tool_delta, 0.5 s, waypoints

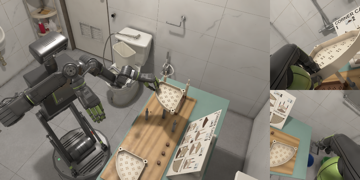R -183 846 624, 0 100 0, 72 0 -70, 96, tips 15 -12 123, 21 106 124, 4 106 125, -13 107 122, -28 104 102. L 135 1080 965, 51 86 -10, -86 51 6, 1, tips 15 -37 124, 22 -53 126, 4 -54 125, -13 -55 122, -27 -49 109. Base. Camera 1338, 0 75 66, 100 0 0

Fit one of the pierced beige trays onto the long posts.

R500500500 L345446533504504496499t504485495i499510496m499502499r501504498l499500500 B500500500
